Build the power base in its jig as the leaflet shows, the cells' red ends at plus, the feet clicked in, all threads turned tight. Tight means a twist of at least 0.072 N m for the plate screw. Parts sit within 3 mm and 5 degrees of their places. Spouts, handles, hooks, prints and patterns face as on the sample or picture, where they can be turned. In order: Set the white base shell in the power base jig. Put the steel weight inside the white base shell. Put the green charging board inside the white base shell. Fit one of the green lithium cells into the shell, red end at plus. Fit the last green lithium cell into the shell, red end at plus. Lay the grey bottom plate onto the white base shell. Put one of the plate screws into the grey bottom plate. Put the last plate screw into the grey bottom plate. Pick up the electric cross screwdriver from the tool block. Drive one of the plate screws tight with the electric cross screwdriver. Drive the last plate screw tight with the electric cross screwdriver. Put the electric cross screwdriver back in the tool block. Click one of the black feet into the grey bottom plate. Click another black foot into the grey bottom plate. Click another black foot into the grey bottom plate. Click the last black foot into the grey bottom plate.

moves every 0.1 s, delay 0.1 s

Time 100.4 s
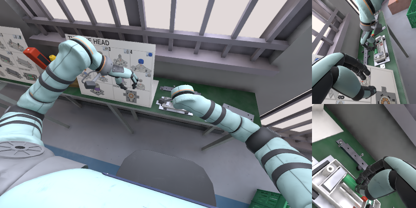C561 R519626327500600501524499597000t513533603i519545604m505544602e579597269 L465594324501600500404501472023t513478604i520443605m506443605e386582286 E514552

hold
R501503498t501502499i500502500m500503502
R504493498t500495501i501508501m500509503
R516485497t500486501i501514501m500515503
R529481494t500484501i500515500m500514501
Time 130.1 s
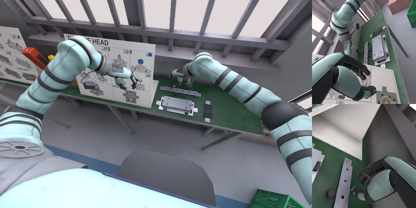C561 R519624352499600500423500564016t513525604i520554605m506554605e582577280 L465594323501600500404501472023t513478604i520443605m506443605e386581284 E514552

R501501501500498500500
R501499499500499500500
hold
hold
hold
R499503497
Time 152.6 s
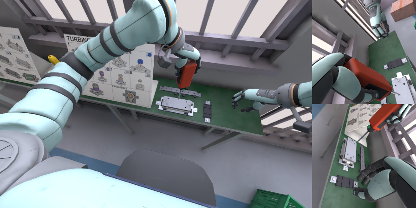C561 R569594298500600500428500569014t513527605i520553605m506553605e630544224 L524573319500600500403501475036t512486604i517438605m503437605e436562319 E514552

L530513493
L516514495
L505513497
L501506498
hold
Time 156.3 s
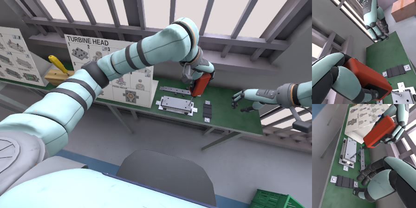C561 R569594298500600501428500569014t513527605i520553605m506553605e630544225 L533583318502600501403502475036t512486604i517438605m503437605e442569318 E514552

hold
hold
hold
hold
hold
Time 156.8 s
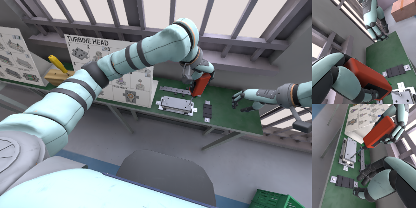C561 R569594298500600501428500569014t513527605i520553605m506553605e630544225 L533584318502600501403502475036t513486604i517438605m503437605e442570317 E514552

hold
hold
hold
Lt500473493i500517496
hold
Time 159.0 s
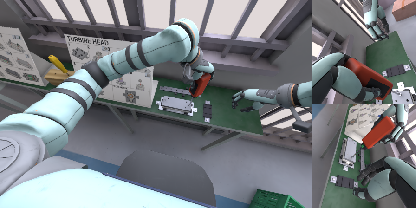C561 R569594298500600501428500569014t513527605i520553605m506553605e630544225 L533584318501600500404502473035t518486605i516437605m503440604e443570317 E514552

L499499499500491500500
L498499499501488500500
L498499499501487500500
L498499499500487500500t490473491i501517496m502510497
L498499500500486500500
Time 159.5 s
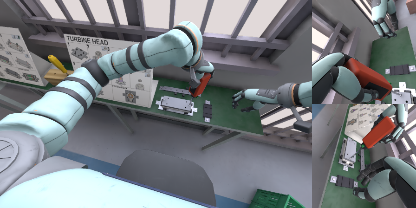C561 R569594298500600501428499569014t513527605i520553605m506553605e630544224 L533583318502600501412502452036t511486604i518437606m503437605e443567318 E514552

L498499500500486500500
L498499499500487500500t496474492i500516496
L498499499500493501500t499474493i499515496
L498499499501498501500
Lt502475493
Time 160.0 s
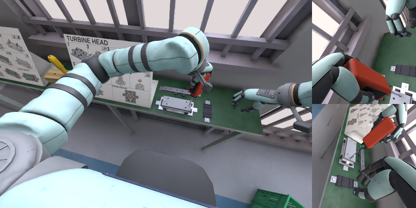C561 R569594298500600500428500569014t513527605i520553605m506553605e630544224 L533583317502600501424502435036t505485604i520438605m506436605e445564319 E514552

Lt503475493
L498498500t504474493
L499492500
L497486500500501501500t504474493
L491486501500504501500e495496501
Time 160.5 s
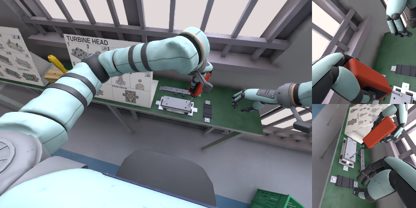C561 R569594298500600500428500569014t513527605i520553605m506553605e630544224 L533582317502600501424502435036t506485604i520438605m506436605e445562319 E514552

L483488502500507501500t506474493m498513496
L469492506500513500500t507474493i498515496
L456496510500518500500
L450498512500521500500e450516490
L451499512499521501500t506473493e455515487
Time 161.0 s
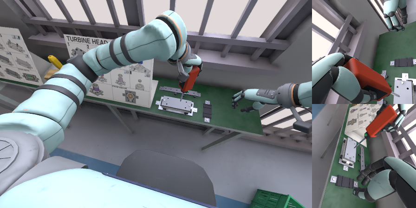C561 R569594298500600500428499569014t513527605i520553605m506553605e630544224 L517578321501600501411501454036t509486604i519438605m504436605e426567317 E514552

L462502509499516501500
L476504506500511501500
L488503502500506500500
L496500500500502500500
hold
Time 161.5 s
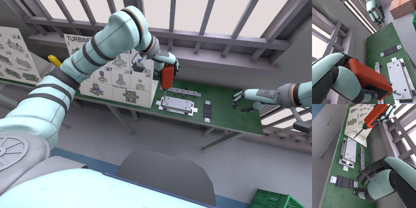C561 R569594298500600500428500569014t513527605i520553605m506553605e630544224 L503580325501600500403501475036t511486604i518438605m504437605e415571312 E514552

hold
L500499500
L500500502t505472493i499516496
L499501501
L499502499
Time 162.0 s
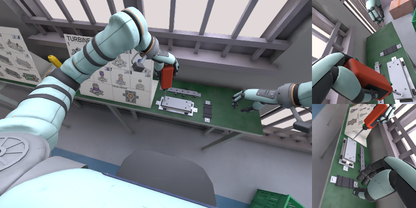C561 R569594298500600500428500569014t513527605i520553605m506553605e630544224 L503581326501600500403501475036t513486604i518438605m504437605e415571312 E514552

L499503499
L499504499
L499506499
L499508499
L500508500
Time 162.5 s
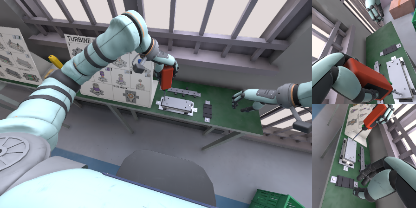C561 R569594298500600501428500569014t513527605i520553605m506553605e630544225 L503583327501600500403501475036t513487605i518438605m504438605e415572313 E514552

L500508500t502472492i499517495m500509498
hold
hold
hold
hold
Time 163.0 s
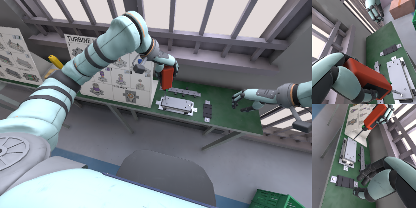C561 R569594298500600501428500569014t513527605i520553605m506553605e630544225 L503583326501600500403501475036t512486604i517438605m503437605e416572312 E514552

hold
hold
hold
hold
hold
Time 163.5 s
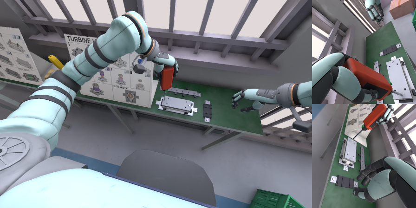C561 R569594298500600501428500569014t513527605i520553605m506553605e630544225 L503583326501600500403501475036t511486604i517438605m503437605e416572312 E514552

hold
hold
hold
hold
hold
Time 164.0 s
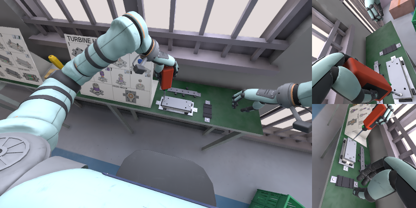C561 R569594298500600501428500569014t513527605i520553605m506553605e630544225 L503583326501600500403501475036t512486604i517437605m503437605e416573312 E514552

hold
hold
hold
hold
hold
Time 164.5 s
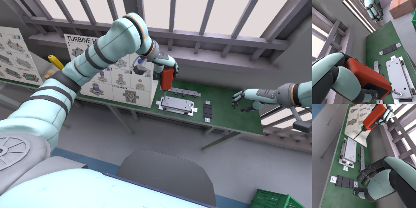C561 R569594298500600500428500569014t513527605i520553605m506553605e630544224 L503584326501600500403501475036t513486604i517437605m503437605e415573312 E514552

hold
hold
hold
Lt497473493
hold
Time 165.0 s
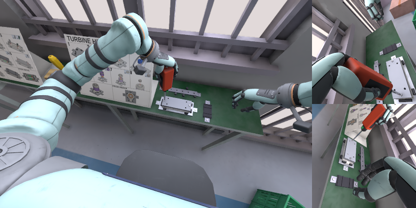C561 R569594298500600501428500569014t513527605i520553605m506553605e630544224 L503584326501600500403501474035t519486604i516437605m503440605e415573312 E514552

Lt493472493m501507498
hold
Lt491472492
Lt490472492
hold
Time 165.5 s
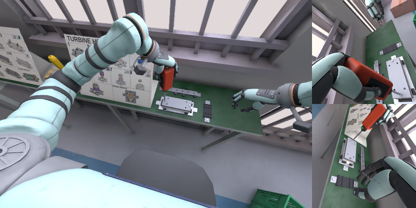C561 R569594298500600501428500569014t513527605i520553605m506553605e630544225 L503584326500600500404500474035t520486604i516437605m503440604e415573312 E514552

Lt488472492i502518496
hold
Lt486472492
hold
Lt485472492
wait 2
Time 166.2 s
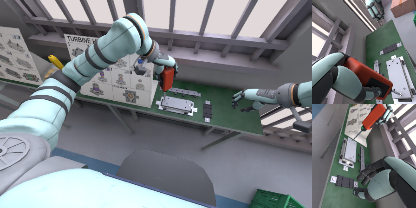C561 R569594298500600501428500569014t513527605i520553605m506553605e630544225 L503584326500600500404500473035t519486604i516437605m503440604e415573312 E514552

L499500500
L499499500500502500500
L498499500500496500500
L498499499500490499500
L498499499500487499500
L498499500500486500500t488472491m501508498
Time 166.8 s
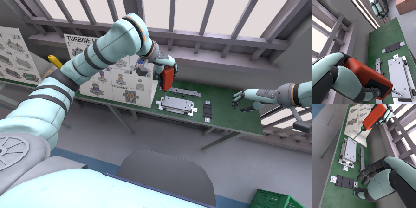C561 R569594298500600501428500569014t513527605i520553605m506553605e630544224 L503584326501600500408501462036t515486605i517437605m503439605e414571312 E514552

L498499500500486500500e502499501
L499499500501485500500t491473492
L499499499501485500500
L498499499500487500500t497474493i500517496m500511497
L498499499500492500500
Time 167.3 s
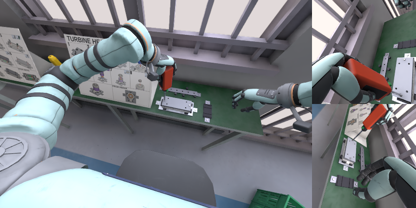C561 R569594298500600500428500569014t513527605i520553605m506553605e630544224 L503584326501600500423501436036t505485604i519438605m505436606e415568313 E514552

Lt502475493m500512496
hold
Lt504475493i498516496
L498498499
L498492499t504475494m499512497
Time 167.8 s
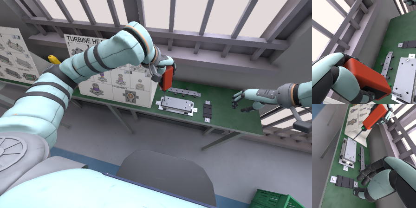C561 R569594298500600500428500569014t513527605i520553605m506553605e630544224 L503584326502600500426501433036t506485604i519438605m505436605e415568313 E514552

L499485499
L499476499500500501500t505474494
L496469499
L485469498500500501500t507474493
L471474497e477484494
